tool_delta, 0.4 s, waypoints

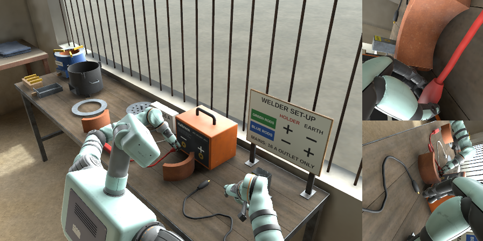R 167 809 797, 31 91 28, -67 0 74, 81, tips 13 -10 103, 18 89 104, 3 90 105. L -60 946 1306, 29 93 25, -64 0 77, 17, tips 13 -24 104, 18 -54 105, 4 -54 105. Base. Camera 1010, -2 52 86, 100 3 0

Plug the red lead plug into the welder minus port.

R500500500 L496501503500500501485t502478492i499515495m500507498 B500500500
